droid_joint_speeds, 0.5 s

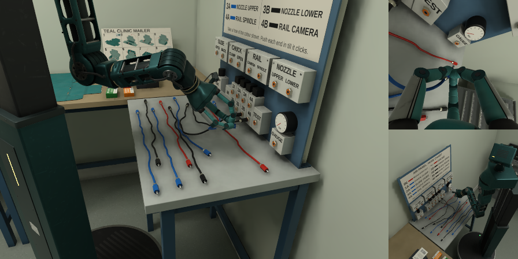R joints 75 -3 107 37 -82 39, 271 -396 118, 30 -73 -61, -68 -62 40, 0, tips 0 -11 149, 0 0 144, -10 6 151. Torso joints 812. Base. Camera -360 -697 444, 73 50 -46, 57 -82 2

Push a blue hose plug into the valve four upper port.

[-0.18, 0.17, 0.17, 0.18, -0.61, -0.15, 0.81, 0.000, 0.000, 0.000, 0.000, 0.000, 0.000, 0.000, 0.000, 0.000, 0.000, 0.000, 0.000, 0.000]
